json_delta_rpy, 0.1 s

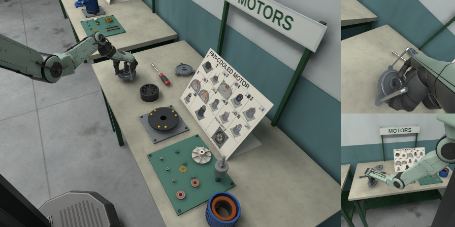R 609 435 41, 0 0 -100, 100 -7 0, 21, tips 23 28 130, 25 81 132, 8 54 76, -13 51 68. Base. Camera 343 -642 835, 31 62 -72, 89 -45 0

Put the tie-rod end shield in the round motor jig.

{"arm": {"position": {"x": -0.1, "y": -4.4, "z": 2.0}, "rotation": {"roll": -0.1, "pitch": 0.0, "yaw": -0.5}, "grip": 0.05}}
